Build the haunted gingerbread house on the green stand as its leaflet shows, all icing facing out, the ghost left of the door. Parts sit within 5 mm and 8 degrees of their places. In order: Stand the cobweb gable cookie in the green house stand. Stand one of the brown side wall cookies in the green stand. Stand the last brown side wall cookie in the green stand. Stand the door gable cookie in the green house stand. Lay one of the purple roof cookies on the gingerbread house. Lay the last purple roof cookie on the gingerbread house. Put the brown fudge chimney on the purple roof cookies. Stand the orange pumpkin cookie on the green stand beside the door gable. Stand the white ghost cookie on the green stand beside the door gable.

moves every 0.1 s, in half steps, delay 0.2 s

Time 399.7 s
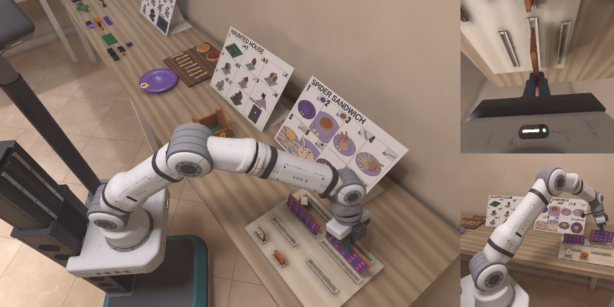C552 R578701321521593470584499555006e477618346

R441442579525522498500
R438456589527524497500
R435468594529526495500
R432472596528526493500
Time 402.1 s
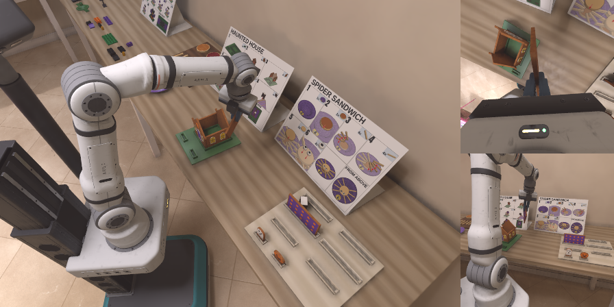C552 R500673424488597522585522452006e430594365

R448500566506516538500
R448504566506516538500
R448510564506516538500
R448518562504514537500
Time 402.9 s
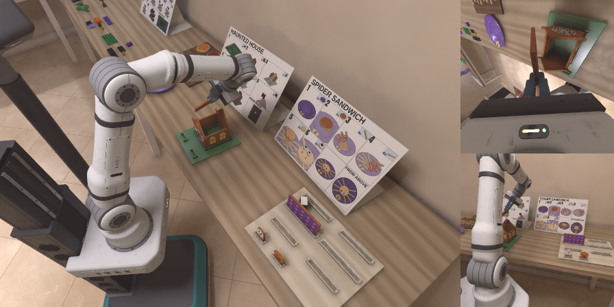C552 R478676451447577536550562439006e440599377

R484566520502504513500
R492554509501502506500
R497538504
R500526502
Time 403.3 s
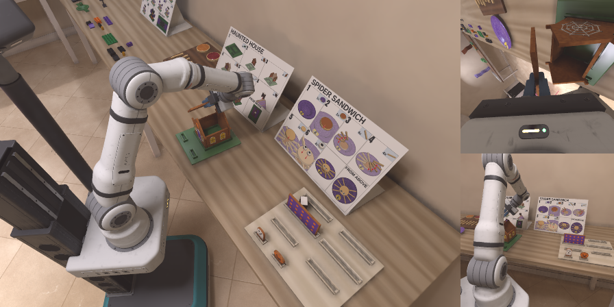C552 R472689459437567540534570437006e447604384

R500512500
hold
hold
hold
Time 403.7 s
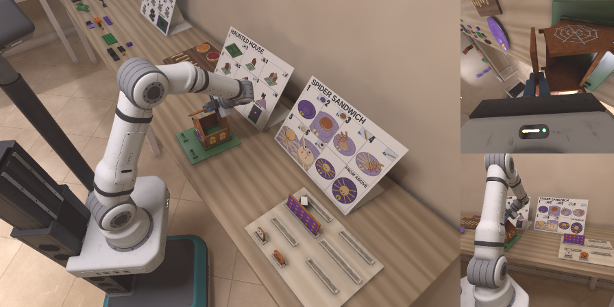C552 R472695460437566540533570437006e449606386

R500502498
R502506498502502500500
R503508496
R503510496
R503510496
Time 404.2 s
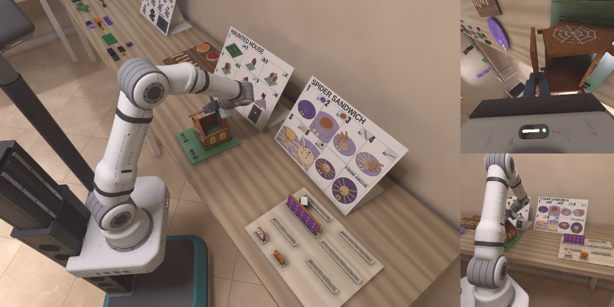C552 R472696460437566541533571437006e449606386

R502510498502500500500
R500510498
R500510498
R500510500
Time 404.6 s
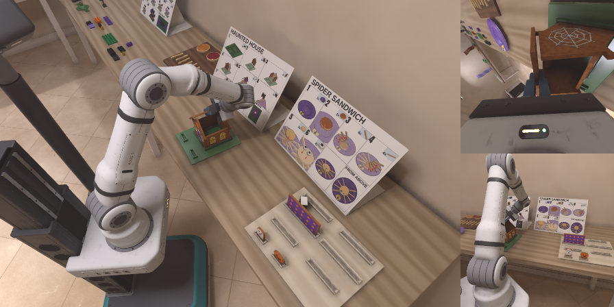C552 R472698459437565542533571438006e450607386

R500508500
R500506500
R500504500
R500498500
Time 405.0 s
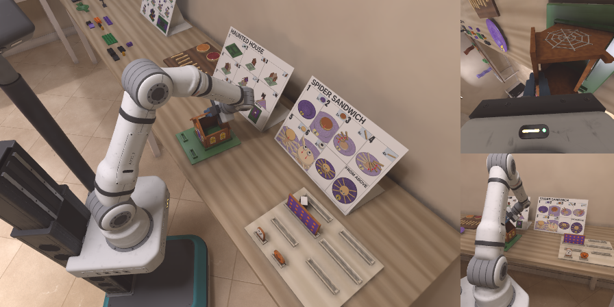C552 R472700459437565542533571438006e451608387

hold
hold
hold
R500500500
hold
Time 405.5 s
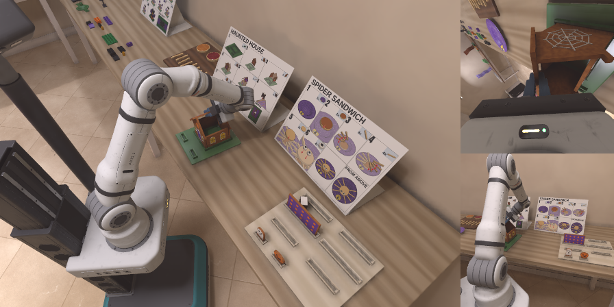C552 R472700459437565542533571438006e451608387

R500500500500500500515
R500500500500500500511
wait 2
R502496498
R509490494
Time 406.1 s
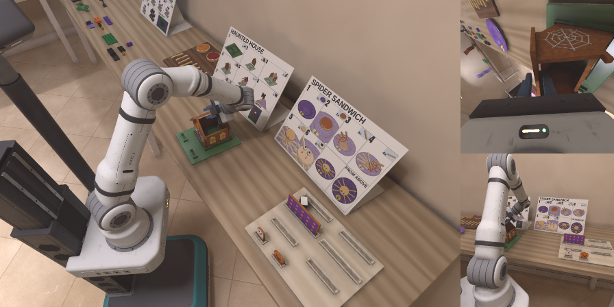C552 R472700459437565542533571438021e451608387

R519480487
R530470481
R537466472499498496511
R548472460496494487500
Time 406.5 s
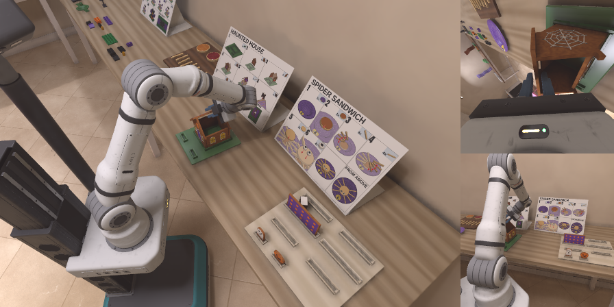C552 R475697457437565542533571438017e451607386

R549486454496490479500
R543500455493486472500
R536508460490484466500
R531512463490482464500
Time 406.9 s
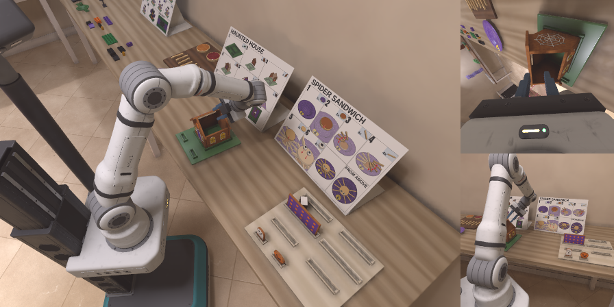C552 R485693449442573537543566438028e452606382

R529514462490482466500
R531514465490482466500
R529514464490480466500
R529516462490478466500
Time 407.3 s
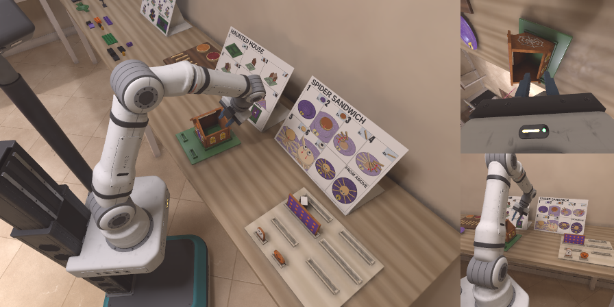C552 R491696441459587525565548441028e448603379

R531516463489478468500
R533516461489478468500
R534514459489478468500
R534514457487476469500
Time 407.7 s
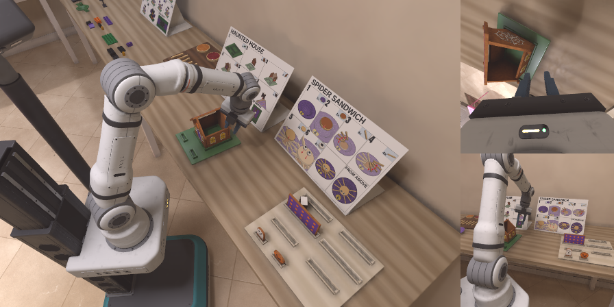C552 R498699433478597514582526450028e444601377

R534516457487474471500
R536516458489472472500
R537516454488472476500
R535516451483472481500
